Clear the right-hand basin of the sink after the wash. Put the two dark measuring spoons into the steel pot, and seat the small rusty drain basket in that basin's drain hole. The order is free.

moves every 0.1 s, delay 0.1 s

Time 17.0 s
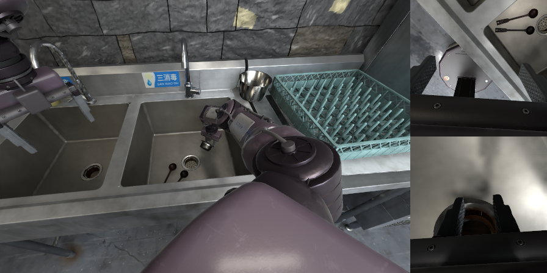C548 R509697408499600505589503455050e523583341 L421566311500600500563501578110e435498234

L501498495
hold
hold
L500501499
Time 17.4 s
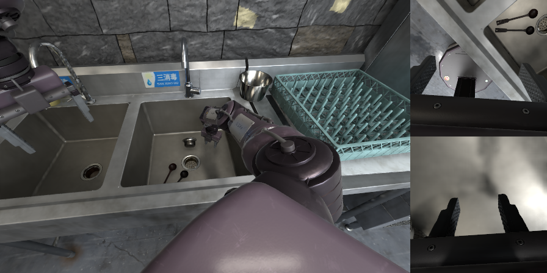C548 R509697408499600506589504455050e523582341 L421566311500600500563500578110e435498234

hold
hold
R501498497
hold
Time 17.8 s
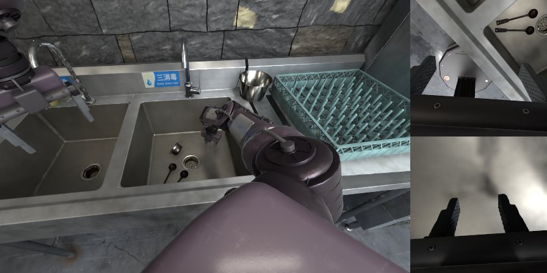C548 R509697408499600505589503455050e523582341 L421566311500600500563500578110e435498233

hold
hold
hold
hold
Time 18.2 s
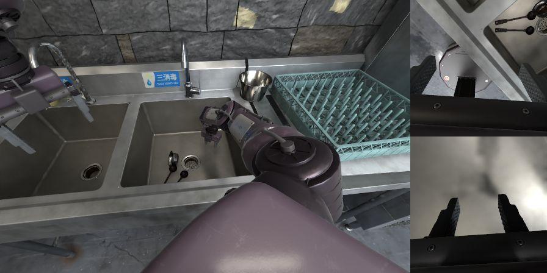C548 R509697408499600505589503455050e523582341 L421566311500600500563500578110e435498233

hold
hold
hold
R501487498500500500540
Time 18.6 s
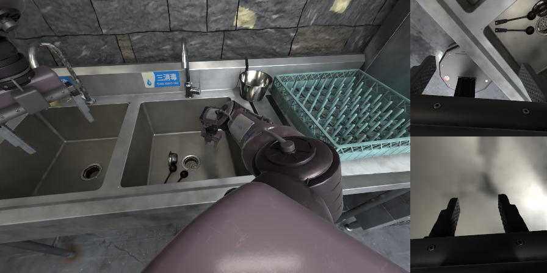C548 R509697408499600505589503455050e523582341 L421566311500600500563500578110e435498233

R501477497500498500540
R502473494501492500540
R502475488501486500540
R504475483502483501528
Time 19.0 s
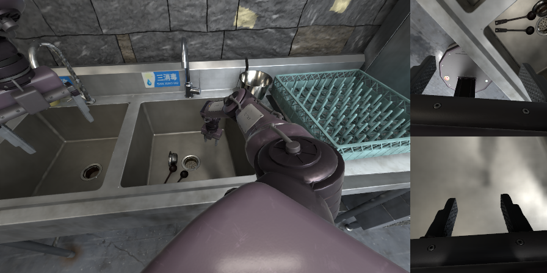C548 R510688407499600506593504463071e535569346 L421566311500600500563500578110e435498233

R504476479502482502500
R503476476502482502500
R502476475503483501500
R501477475503483501500
